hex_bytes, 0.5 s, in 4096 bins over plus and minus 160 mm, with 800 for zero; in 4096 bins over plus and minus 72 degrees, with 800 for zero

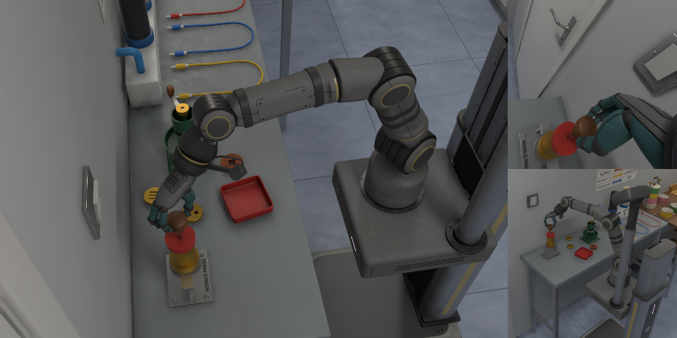R -150 888 580, -1 100 0, -78 -1 -63, 30, tips 13 18 104, 20 60 105, 3 60 105. Base. Camera 1118, -1 79 62, 100 1 0

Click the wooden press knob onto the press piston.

8087F486C800800800CFE800800800800800800800800800800800800
